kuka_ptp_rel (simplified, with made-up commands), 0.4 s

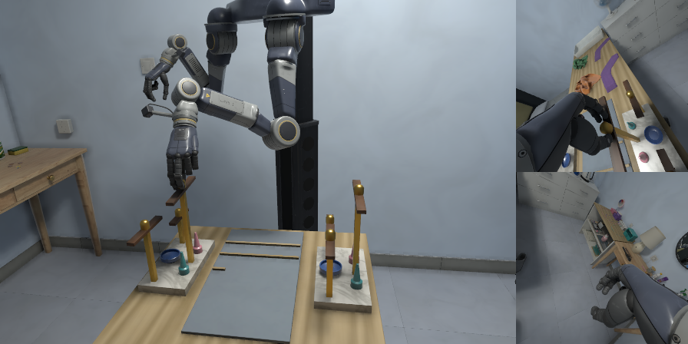R joints 86 31 -45 135 48 -113 -1, 331 -330 393, 0 0 -100, 100 0 0, 30, tips 15 24 125, 24 70 126, 7 69 125, -10 40 66, -21 39 59. L joints 39 29 -48 96 -12 -99 61, 507 318 266, 0 0 -100, -55 -84 0, 29, tips 14 -25 125, 24 -69 126, 7 -69 125, -10 -41 66, -21 -39 59. Torso joints 740. Base. Camera 803 1185 605, -49 -80 -34, -84 54 -5

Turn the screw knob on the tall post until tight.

L: PTP_REL {A1 -0.14, A2 -0.04, A3 -0.04, A4 -0.05, A5 -0.06, A6 0.00, A7 0.16}
L: GRIP(12.0)
L: SET_thumb({thumb_x 0.5, thumb_y -8.8, thumb_z 0.0})
L: SET_index({index_x 0.0, index_y 10.6, index_z 0.1})
L: SET_middle({middle_x 0.0, middle_y 7.8, middle_z 1.1})
